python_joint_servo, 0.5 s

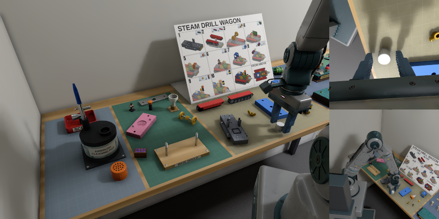R joints 83 25 1 132 -1 23 -121, 111 -367 826, 0 -1 -100, 63 -78 1, 44. Torso joints 478. Base. Camera 233 294 1267, 32 -77 -55, -93 -36 -3
arm.servo_j([1.443, 0.441, 0.011, 2.296, -0.011, 0.396, -2.105])
arm.gripper.move(0.044)
torso.move(0.478)
base.move(0.000, 0.000, 0.000)

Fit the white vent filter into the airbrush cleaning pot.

arm.servo_j([1.444, 0.426, 0.012, 2.296, -0.011, 0.411, -2.105])
arm.gripper.move(0.000)
